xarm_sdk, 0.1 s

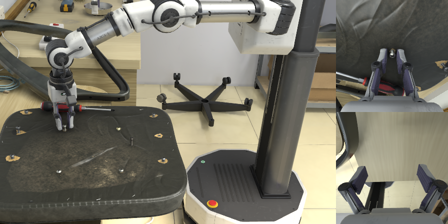R 680 -248 239, 0 0 -100, 0 -100 0, 96. L 719 442 100, 0 -1 -100, 93 37 0, 20. Camera 516 1561 767, -8 -87 -49, -100 6 5
right.set_servo_cartesian([679.7, -247.8, 239.3, 179.8, 0.1, -0.1])
right.set_gripper_position(850)
left.set_servo_cartesian([718.6, 441.7, 99.7, -179.9, 0.3, 111.4])
left.set_gripper_position(176)

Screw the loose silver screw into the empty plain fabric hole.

right.set_servo_cartesian([679.6, -247.7, 239.3, 179.9, 0.1, -0.1])
left.set_servo_cartesian([719.2, 442.2, 99.7, -179.8, 0.3, 139.0])
